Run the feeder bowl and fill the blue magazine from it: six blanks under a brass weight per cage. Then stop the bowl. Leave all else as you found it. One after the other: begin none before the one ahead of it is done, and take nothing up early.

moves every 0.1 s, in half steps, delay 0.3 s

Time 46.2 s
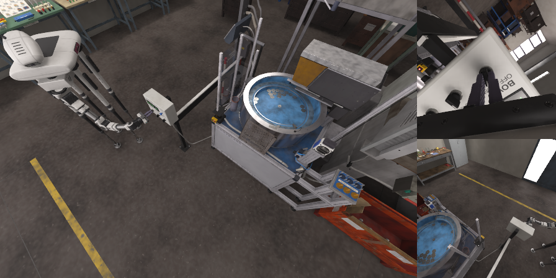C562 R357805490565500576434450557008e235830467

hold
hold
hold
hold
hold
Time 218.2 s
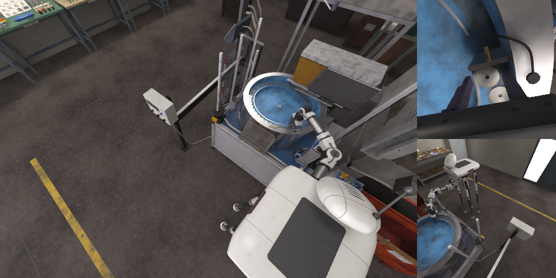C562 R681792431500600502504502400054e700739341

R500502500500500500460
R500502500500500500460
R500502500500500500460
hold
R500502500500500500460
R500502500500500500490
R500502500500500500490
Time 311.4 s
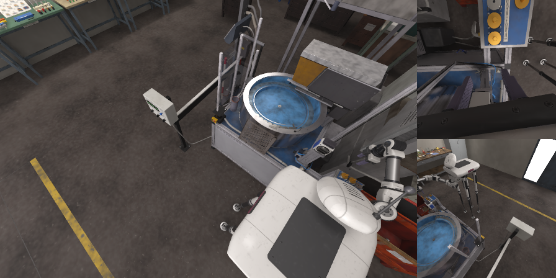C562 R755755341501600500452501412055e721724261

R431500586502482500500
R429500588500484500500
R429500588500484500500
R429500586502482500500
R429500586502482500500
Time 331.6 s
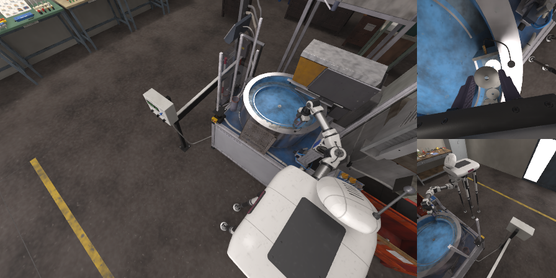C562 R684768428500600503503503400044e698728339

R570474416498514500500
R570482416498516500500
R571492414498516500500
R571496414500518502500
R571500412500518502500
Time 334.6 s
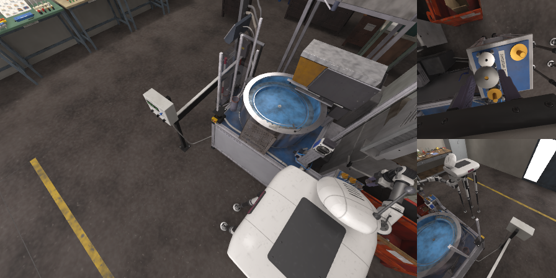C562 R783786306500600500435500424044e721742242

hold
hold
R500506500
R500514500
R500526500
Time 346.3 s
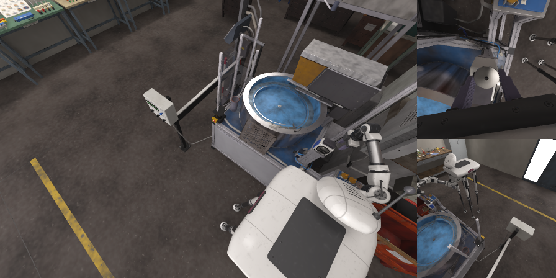C562 R736754363500600501464501407045e722722277

R571510414498518500500
R571516414498518500500
R570520416500518500500
R570526416500516498500
R568534418500516498500
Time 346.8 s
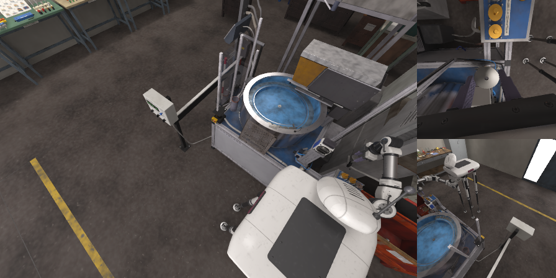C562 R755755341500600501449500414045e722724261

R564544421498514500500
R559556428498510500500
R553570437500506500500
R546582444500504500500
R534592458
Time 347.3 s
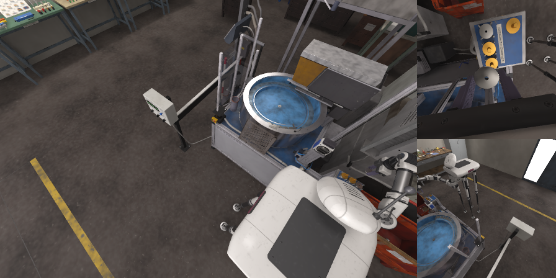C562 R772763319500600500437500422045e720729249

R522594474
R510580488500500498500
R503556495
R500528498
R500510500
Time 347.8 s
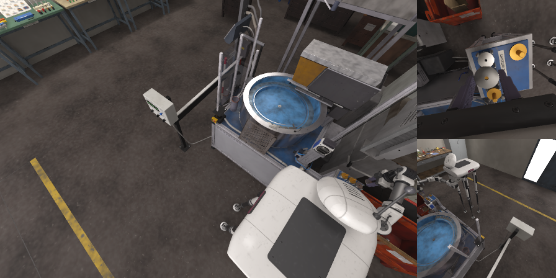C562 R783784306499600500435500424045e721741243

hold
hold
R500504502
R500512502
R500524500
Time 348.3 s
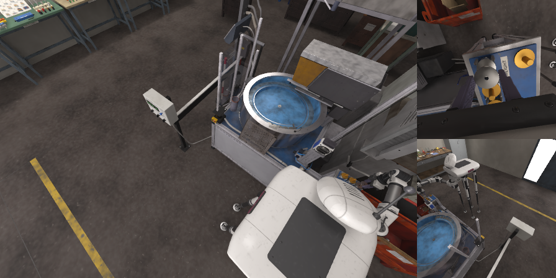C562 R784792305500600500435500424045e721745241

R500532500
R500538500
R500536500
R500528500
R500518500500500500510
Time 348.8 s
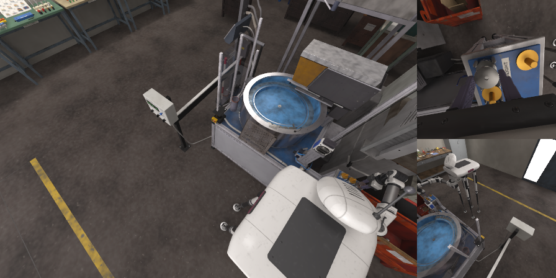C562 R784796306500600500435500424045e721747241

R500510500
hold
hold
hold
hold
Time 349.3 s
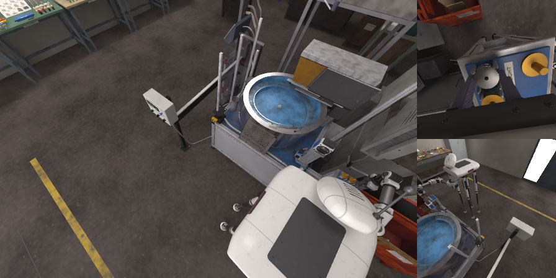C562 R784803305500600500435500424045e721750240

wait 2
R500488500
R500474500
R495460495
R488458486500500500477
R468466465
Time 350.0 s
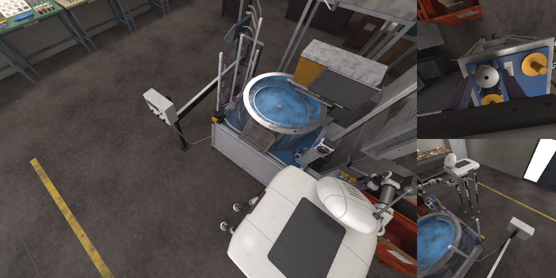C562 R784800305500600500435500424055e721749240

R450478443
R445490434
R448496442
R460500456
R473502472
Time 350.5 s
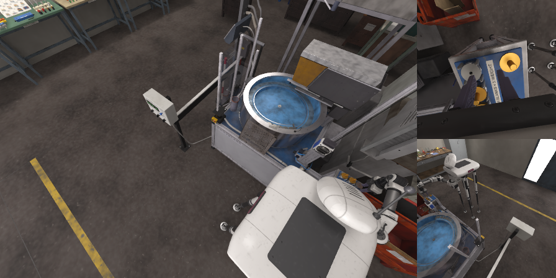C562 R776793297501600500435500424033e716745232

R488502486
hold
R500500500
hold
hold
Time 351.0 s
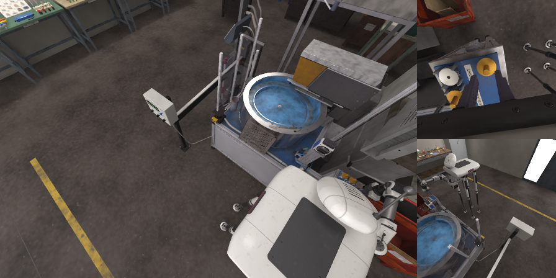C562 R769793289500600500435500424032e709745221

R500506500
R500512500
R500524498
R502532498
R502536500
R500534500
R500526500
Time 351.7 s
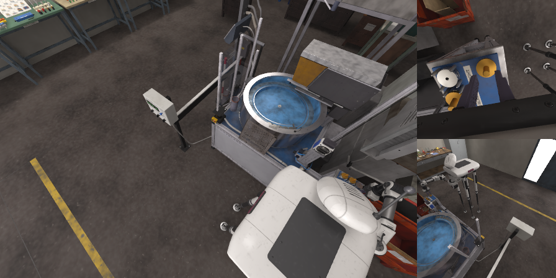C562 R769797288500600500435500424032e709747221

R500518500
hold
hold
R500500500
R500500500500500500468
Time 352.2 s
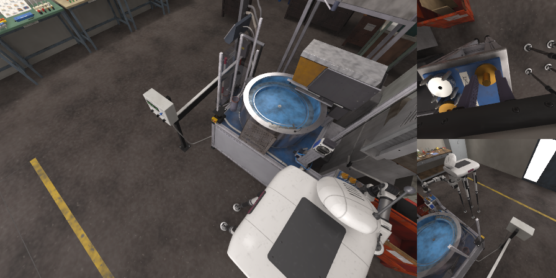C562 R769803288500600500435500424032e709750221

hold
hold
hold
hold
hold
hold
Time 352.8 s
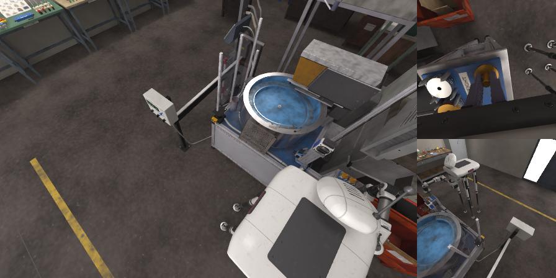C562 R769804288500600500435500424014e709750221

hold
R500486500
R500468500
R505446505
R512434514
R527444532
R542464550
R551484563
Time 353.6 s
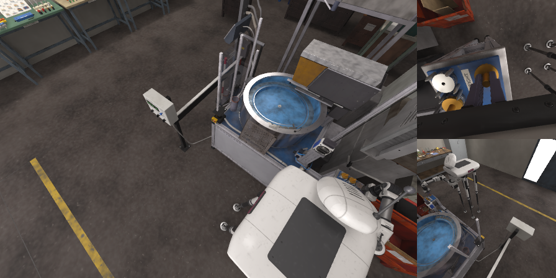C562 R769798289500600500434500424013e709747221

R553494562
R542498550
R530498534
R515498516
R505500505
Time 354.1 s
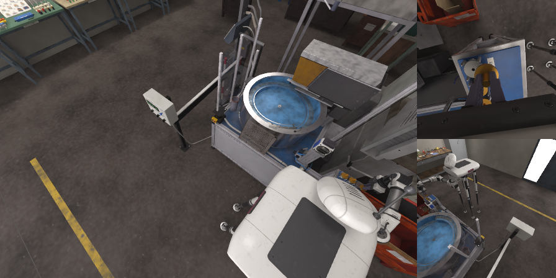C562 R781789302499600500435499424013e719742239

hold
R500500500
hold
R500504500
R500510500
R500522500
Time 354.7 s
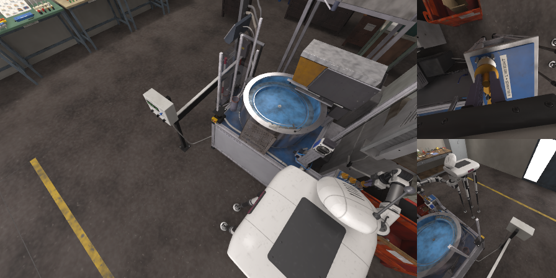C562 R784789306500600500435500424013e721742242

R500530500
R500534500
R500532500
R500524500
R500516500500500500517
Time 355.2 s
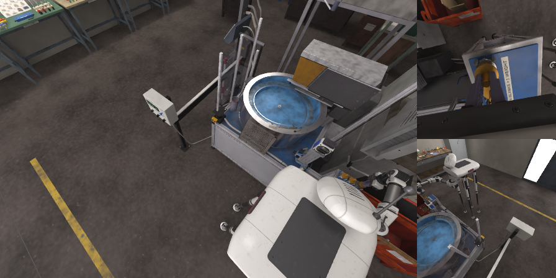C562 R784795306500600500435500424013e721745241

R500508500
hold
hold
hold
hold
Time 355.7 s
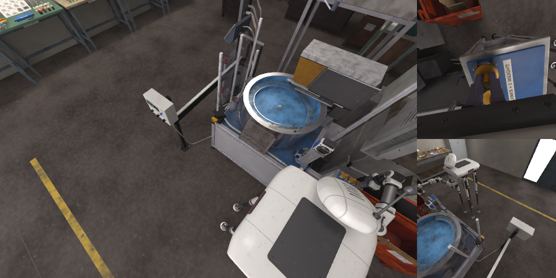C562 R784799306500600500435500424018e721747241

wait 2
R500486500
R500468500
R500440500
R498420500
R493404505
R485400508
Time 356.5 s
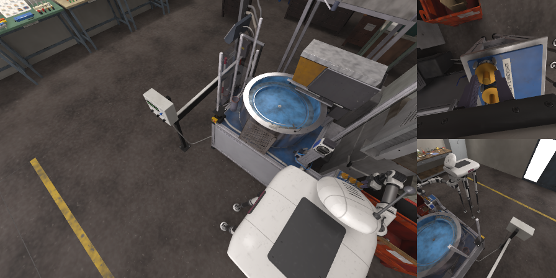C562 R784795306500600500435500424030e721744241

R476400512
R464404518
R455410525
R448414529
R446422529
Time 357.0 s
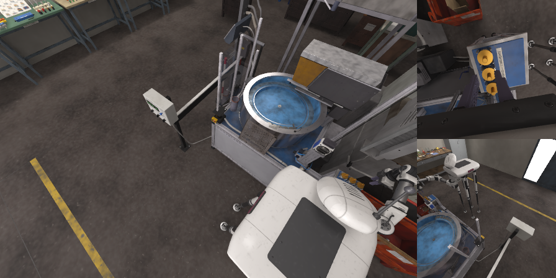C562 R780770308500600500435500424030e719731244

R450432528
R461450522
R474466516
R487484508
hold
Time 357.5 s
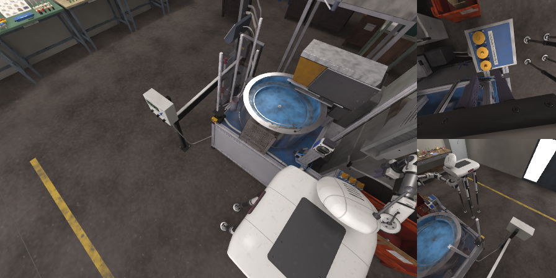C562 R767750315500600500435500424030e716721246

hold
hold
hold
B500502501
B499504502
B498507504
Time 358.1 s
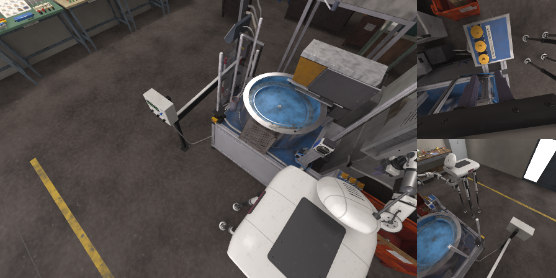C562 R764747316500600500435500424030e716720247

B497509505
B497511506
B497513507
B496515508
B495517509
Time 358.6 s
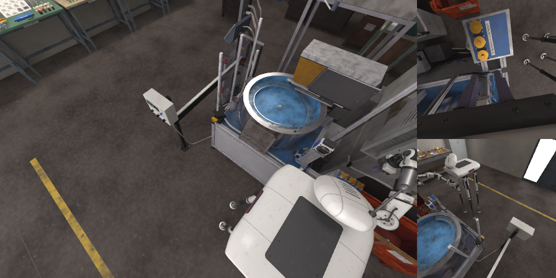C562 R761747320500600500436500423030e713720249

B495519510
B495521511
B494523512
B493526514
B492528515
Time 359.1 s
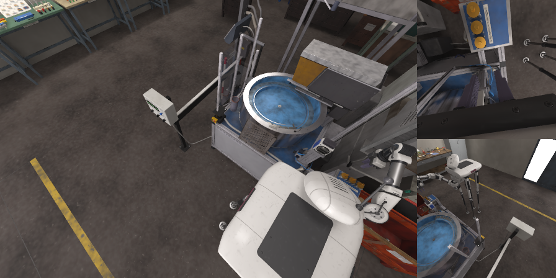C562 R750747329500600500438500421030e706720257

B492529516
B492530516
B491532517
B491534518
B490536519
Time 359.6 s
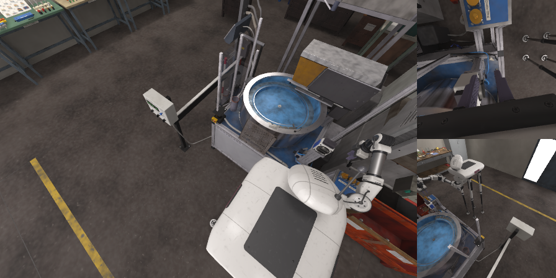C562 R730747345500600500443500418030e689720271

B490537520
B489539521
B489540522
B489541522
B488542523
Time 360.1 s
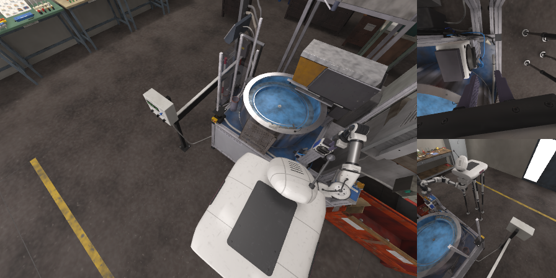C562 R707747361500600500448500415030e673720283

B488543523
B487544524
B487545524
B487546525
B488546525
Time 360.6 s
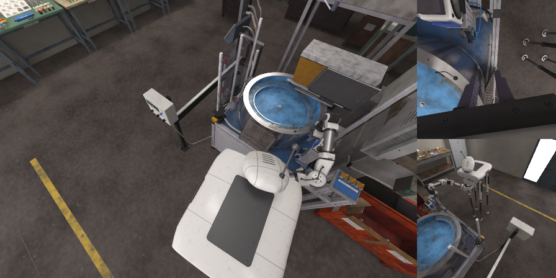C562 R673747382500600500456500410030e643720302

B487547525
B487548525
B486548526
B486548526
B486548526
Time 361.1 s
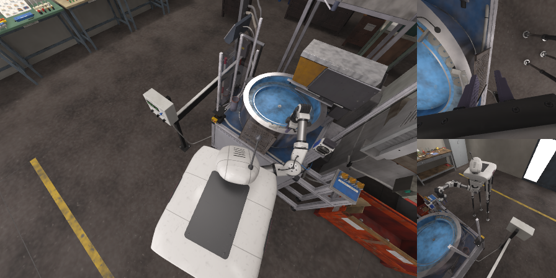C562 R636747399500600500464500407030e614720318

B487548526
B487548526
B486549526
B486548526
B487548526
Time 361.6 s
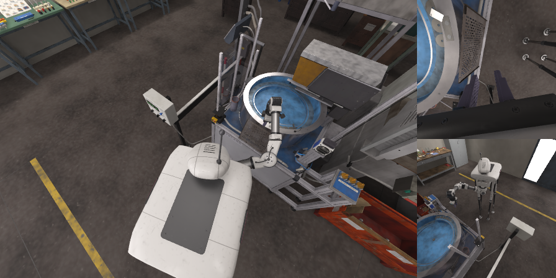C562 R601747412500600500472500404030e589720328

B487547525
B487547525
B487546525
R500498498 B487545524
B487544524
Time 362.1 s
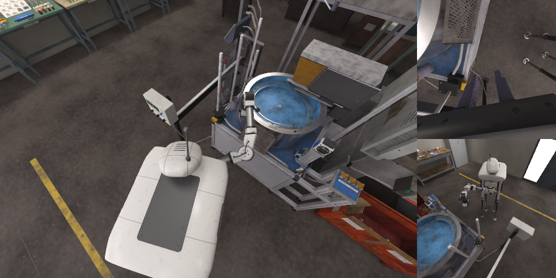C562 R561747424500600500481500402030e557720338

B488544523
B489543523
B489541522
B489540522
B489539521
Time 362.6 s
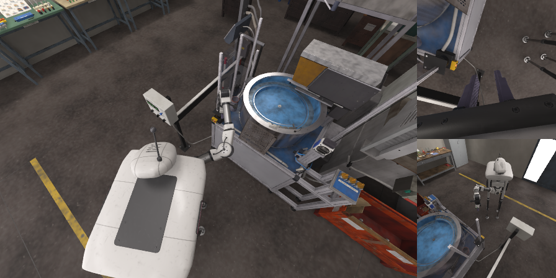C562 R519746431500600500491500400030e520720346

B489538520
B490536519
B491534519
B491533518
B491531517
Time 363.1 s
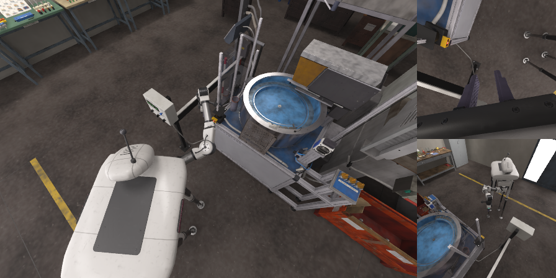C562 R489746433500600500498500400030e498720349

B492530516
B493528515
B493526514
B493524513
B494522512
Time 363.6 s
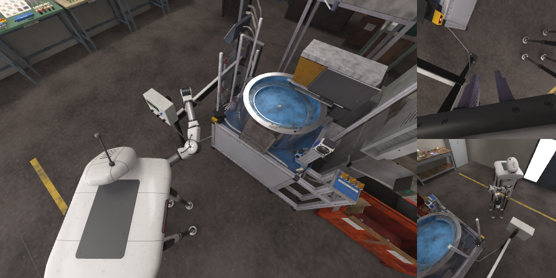C562 R459746434500600500505500400030e472720351

B495520510
B495518509
B496516508
B496513508
B497511506
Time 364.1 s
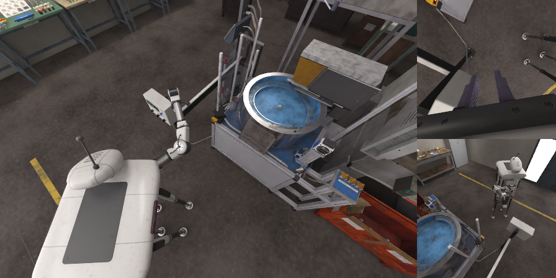C562 R441747434500600500509500400030e457720350

B498509505
B499507504
B499505503
hold
hold
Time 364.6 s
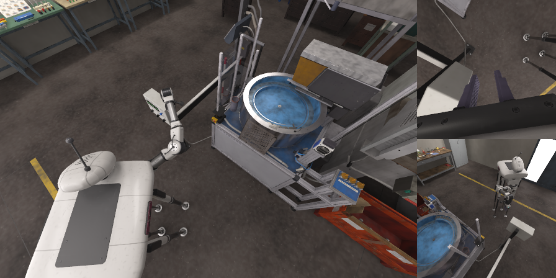C562 R431746433500600500511500401030e449720350

hold
hold
hold
R486508500503500495506
R468520503509498491500
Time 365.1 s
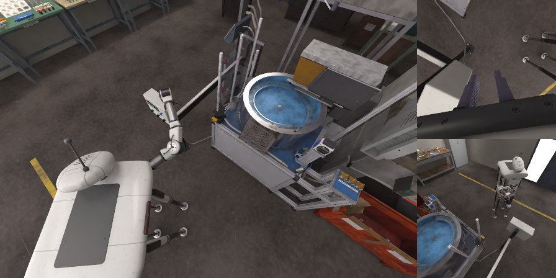C562 R431747433500600500511500401030e448720350

R448532506518496483500
R434538507522496476500
R428542507524496474500
R426544508524496474500
R424544508526496474500
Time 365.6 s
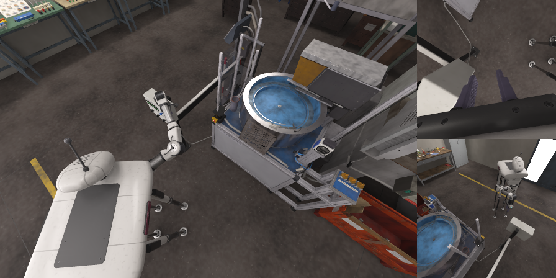C562 R421752434511599511513509401036e449720348

R422542506526496474500e489512534
R422540506526496474500e483518547
R424542508524496474500
R425540510524494474500e460490555
R423538510526494474500e457512572
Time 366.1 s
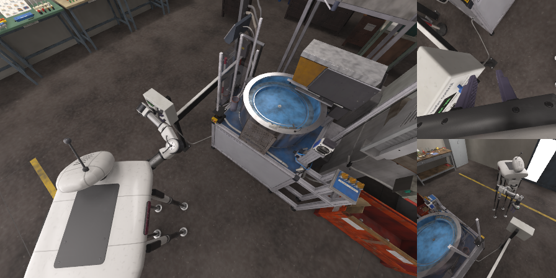C562 R403762436532590530520525405036e447718352

R423542512526496474500e448520581
R424544516526496474500e432510582
R425542522526496474500e418502580
R425540526524494474500e407506580
R428540532524496472500e397502575
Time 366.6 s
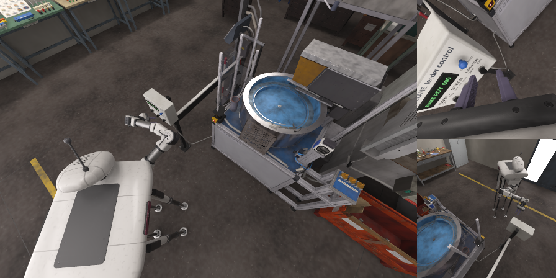C562 R383773439550570550531540414036e437721368

R431542537526496472500e390508570
R434542543526496474500
R437542547524494474500
R440542552524494474500
R442542556524494474500e391542540
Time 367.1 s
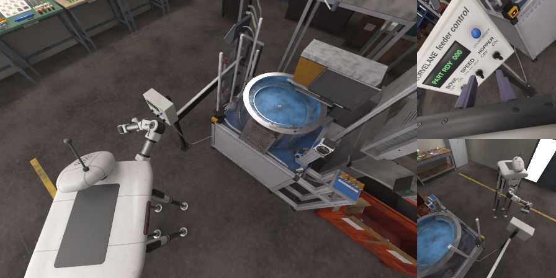C562 R363785448563540567547549426036e406724392

R447540559524496474500e389536530
R453536560524496474500e400542522
R464530550519496481500
R475524536512498488500
R489512520505498493500
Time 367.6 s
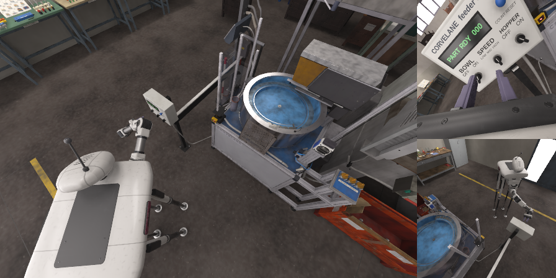C562 R350795461566511574560551438036e384732401

hold
hold
hold
hold
hold
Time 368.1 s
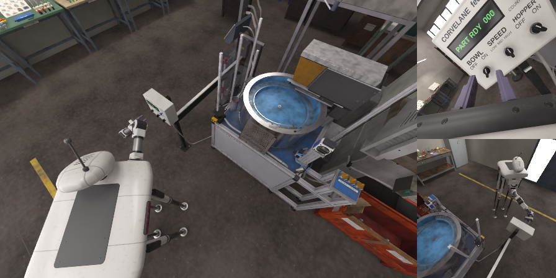C562 R345799468565499576566550444036e372740403

R502504510
R503510520
R508518535
R512522549
R522524561
R529524568
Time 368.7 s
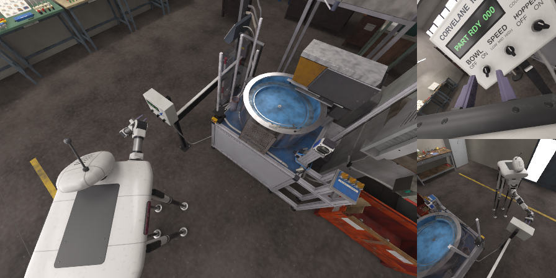C562 R346800470565500576566550443036e372741403

R536516563
R537506553
R530500536
R520500523
R510500511
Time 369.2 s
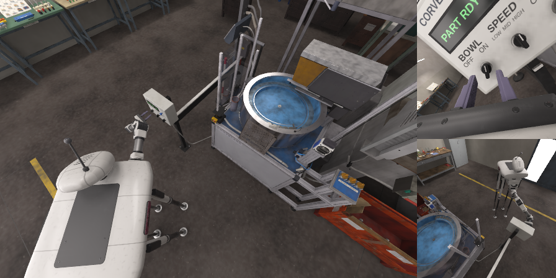C562 R353805486566499575566550443036e372747404

R503500504
hold
R498500500500500500464
R500500500
hold
hold
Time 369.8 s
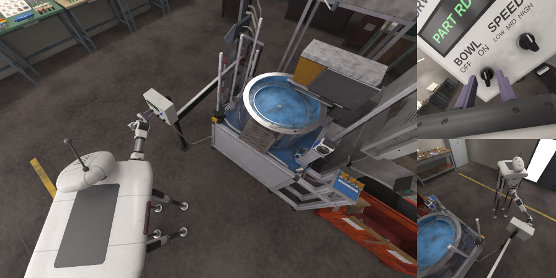C562 R356805490565499576566550443036e374747404

hold
hold
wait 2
R500500500485500484500
R500500500470500466500
R500500500455500448500
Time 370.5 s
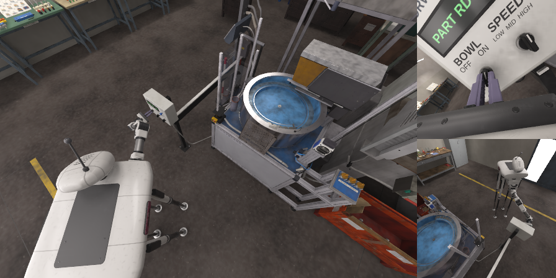C562 R356805490566500575566550443008e374747404

R500500500445500438500e484486499
R500500500441500433500e494492499
R500500500443500434500e494498501
R500500500450500443500e500498500
R500500500460500456500e502502502
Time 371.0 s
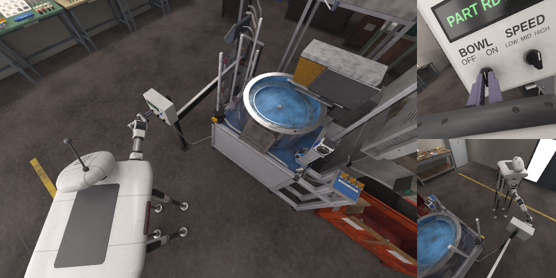C562 R356805490565500576575508435008e370745404

R500500500477502473500
hold
R500500500498500498500
hold
hold
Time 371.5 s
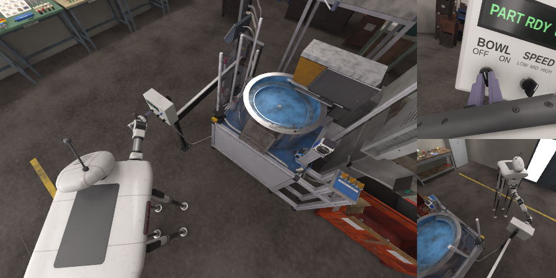C562 R356805490565500576566450443008e370744404

R500500500500500500528
hold
hold
hold
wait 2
R498500498
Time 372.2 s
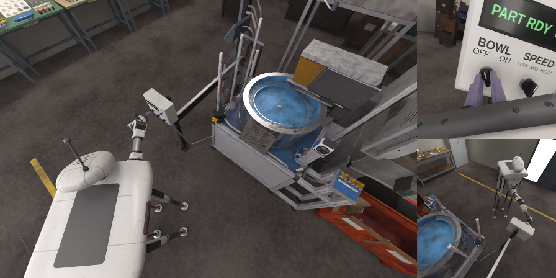C562 R356805490565500576566450443022e370744404

R490500489
R478500475500500500540
R460500454500500500540
R445498438500500500540
R438500429500502500540
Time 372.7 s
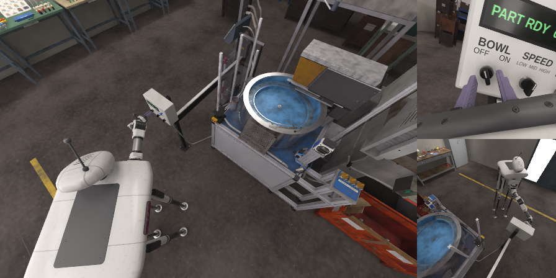C562 R354805488565500576566450444036e369744404

R440500431500502500540
R453502445500500500540
R468500463500500500538
R485500482
hold
